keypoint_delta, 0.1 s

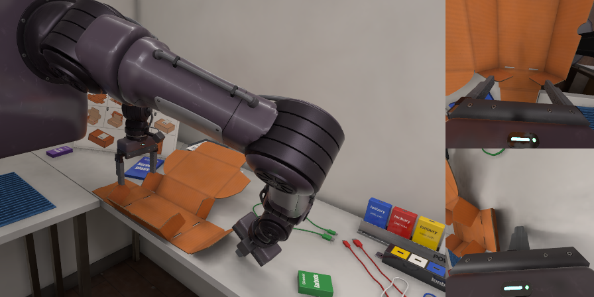R 92 567 743, -26 80 54, 65 56 -52, 0. L -221 496 987, 0 100 0, -63 0 -78, 109. Base. Camera 1387, 3 37 93, 100 -8 0

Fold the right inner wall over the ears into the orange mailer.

R500500500 L498512498525500529474502468 B500500500
